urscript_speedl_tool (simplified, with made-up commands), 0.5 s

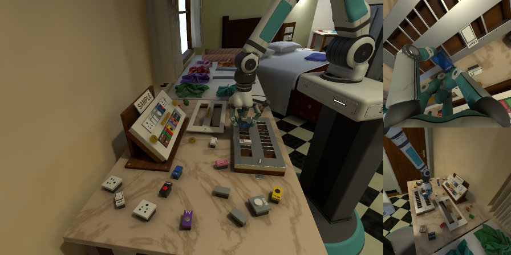R 188 421 734, 0 100 0, -99 0 15, 37, tips 0 -47 147, -20 7 91, 9 13 147, -8 14 148, 13 4 118. Base. Camera 1294, -2 51 86, 100 5 0

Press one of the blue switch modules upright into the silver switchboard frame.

speedl(in_tool([-0.003, -0.003, 0.000, 0.00, 0.00, 0.02]), a=5)
rq_move(201)
set_thumb([0.000, 0.000, 0.000])
set_index([0.000, 0.000, 0.000])
set_middle([0.000, 0.000, 0.000])
set_ring([0.000, 0.000, 0.000])
set_little([0.000, 0.000, 0.000])
set_base([0.000, 0.000, 0.000])
